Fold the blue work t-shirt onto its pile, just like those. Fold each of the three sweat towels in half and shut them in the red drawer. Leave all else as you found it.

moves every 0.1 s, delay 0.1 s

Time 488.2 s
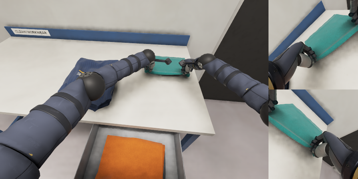C549 R581630393501599513501487599000t517542622i522559625m504557625r488553622l472555609e606577287 L528630400503599513477513403000t515457623i520442625m504444625r488448622l473446610e465575313 E506549

R500488500e503491501 L500488500
R500489500 L499488500
R500491500i498485495r500499500l500499500 L499491500
R500494500 L500494500
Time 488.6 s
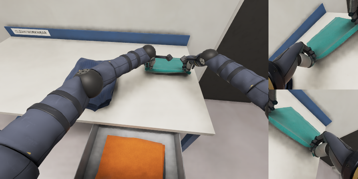C549 R581625394501599513501487599000t517543623i522559625m504556625r488553622l472554609e607574287 L528625400503599512478513403000t515457623i520442625m504444625r488449622l473447610e464573313 E506549

R500497500t501519491
Rt501520491
Ri499485494
hold
R500499499i499484494m500493497 L500499499e497496500
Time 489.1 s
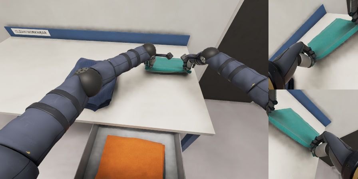C549 R581624394500599513501487599000t517543623i521559626m504556625r488552622l472554609e607573287 L528624400503599512477513403000t515457623i520442625m504444625r488449622l473447610e464572314 E506549

R500496499 L500496499e496493501
R500492499r500499500 L499492499e495492502
R499486498m501493497l500499500 L499486498
R498481497499501500500t501521490 L498481497
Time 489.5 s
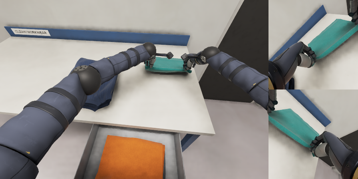C549 R581622393500599513501487599000t517543623i521559626m503556625r488551622l472554609e608572287 L528621400503599513477513403000t515457623i520442625m504444625r488449622l473447610e462569315 E506549

R498477496 L498478496499500500500
R498476496499500500500 L498477494
R497476495499500499500 L497476493499500501500
R497477494498500499500 L497476494
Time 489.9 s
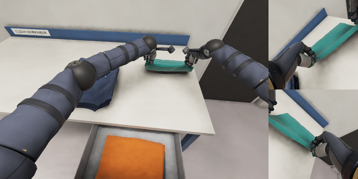C549 R581613392501599512502488599000t517543623i521559626m504556625r488551622l472553609e609569287 L527613398503599512477512403000t515457623i520442625m504444625r488449622l473447610e459566316 E506549

R497476493 L497477493499500501500
R497477493499500500500 L497477492
R496477492499500500500 L497477492499501500500
R496477492 L496477491498500500500
